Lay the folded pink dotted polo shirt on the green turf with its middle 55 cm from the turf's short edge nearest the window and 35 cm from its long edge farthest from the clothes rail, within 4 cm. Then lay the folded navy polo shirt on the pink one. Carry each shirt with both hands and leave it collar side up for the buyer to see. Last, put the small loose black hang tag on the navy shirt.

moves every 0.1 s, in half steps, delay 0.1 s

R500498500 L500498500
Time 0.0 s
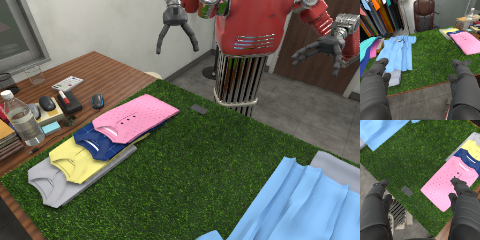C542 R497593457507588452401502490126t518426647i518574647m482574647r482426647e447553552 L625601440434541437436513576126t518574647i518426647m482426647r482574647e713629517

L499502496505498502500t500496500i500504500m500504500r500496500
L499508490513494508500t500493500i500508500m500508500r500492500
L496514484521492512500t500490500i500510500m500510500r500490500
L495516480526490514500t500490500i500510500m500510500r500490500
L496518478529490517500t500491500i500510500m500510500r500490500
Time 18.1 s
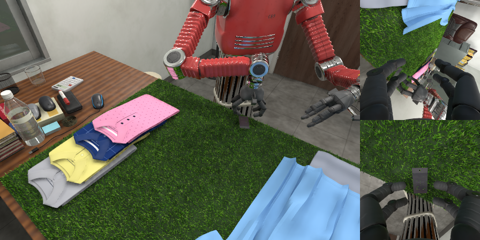C542 R573660439500600500401500514054t518465634i518535634m482535634r482465634e497613466 L619636404415547476470419450060t518538647i518462647m482462647r482538647e682635495

Rt500472507i500526507m500526507r500474507
Rt500483501i500518501m500518501r500482501
Rt500491499
Rt500496499
hold
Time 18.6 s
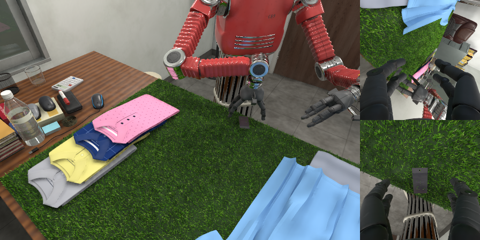C542 R573660439500600500401500514126t518427647i518574647m482573647r482426647e497613466 L619636404415547476470419450060t518538647i518462647m482462647r482538647e682635495

R484494497496502501500t500506500i500497500m500496500r500504500 L492498513
R457488492491506505500t500510500i500493500m500493500r500507500 L478498533500504500500
R429482487487510507500t500512500i500490500m500490500r500510500 L462498554500508500500
R411480483483512506500t500509499i500490499m500490499r500510499 L450500569500510500500e490528531
R401480480481512507500t500504500i500496500m500497500r500504500 L445502577500512500500e487532534
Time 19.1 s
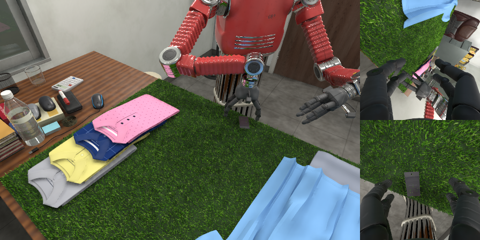C542 R562657436497600493402498519112t518438647i518565647m482565647r482435647e486610470 L614636412414547479468419451060t518538647i518462647m482462647r482538647e681640500

R400478481482512509500t500499501i500496501m500495501r500505501 L442500580500512500500e489530534
R400478481482512509500t500494500i500500499m500499500r500501500 L442500580500512500500e491526533
R401478478482512509500t500498499i500497499m500496499r500504499 L442500576500512500500e487522530
R396478478480512509500t500503499i500498499m500498499 L432502571501514502500e478520523
R399480479480512509500i500499500m500501500r500499500 L424502559501514502500e469516509
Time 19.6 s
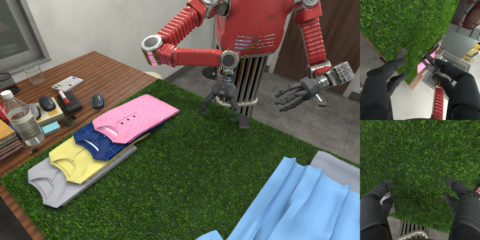C542 R538653430489597479405496529108t518436647i518560647m482559647r482440647e471603479 L600637432413547487463419455060t518538647i518462647m482462647r482538647e679645507

R399480479480514509500t500506501i500493501m500494501r500505501 L414502546500514500500e458512496
R399478479482514509500t500501500i500499500m500499500r500501500 L407502531500514500500e448506485
R401480480482512509500i500498500r500502500 L406500521500514500500e443500478
R401480478482512509500t500500499i500502500r500498500 L405500519500512500500
R397478480480512509500t500501500 L404504522500512500500
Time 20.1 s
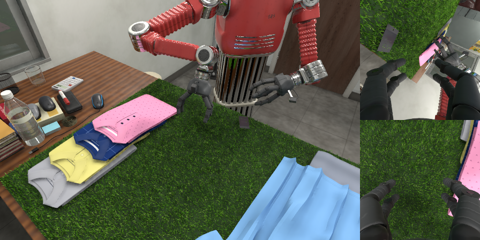C542 R508647423477590463410494542099t518441647i518557647m482557647r482443647e455592497 L574639443412547500457419460060t518538647i518462647m482462647r482538647e664648505

R397478480480512509500i500501500m500501500r500499500 L405508526500512500500
R397478480480514509500 L411512530498510501500
R401480478481512507500 L427518533e453508512
R401480478479512507500 L440522534e461514522
R401480480480512509500 L454520531
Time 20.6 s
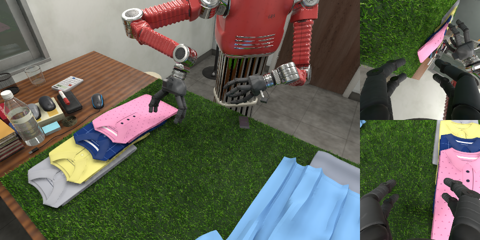C542 R480642417466580451416497554099t518442647i518558647m482558647r482442647e448582510 L551643451412546506455419464060t518538647i518462647m482462647r482538647e651648505

R401482478482512509500 L471516521
R398486477482512509500 L487506511
R396496478487510505500
R399506479494504502500
R398512477
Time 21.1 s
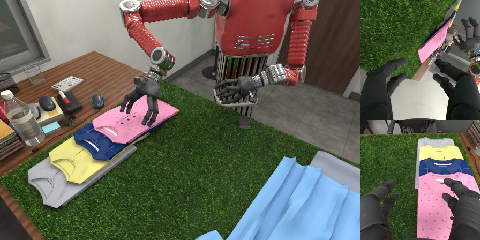C542 R452639410456570444422500562099t518442647i518558647m482558647r482442647e446577516 L545646454412546506455418464060t518538647i518462647m482462647r482538647e649650507

R401518478
R405518479
R408518480
R424516483
R436512487498500501500
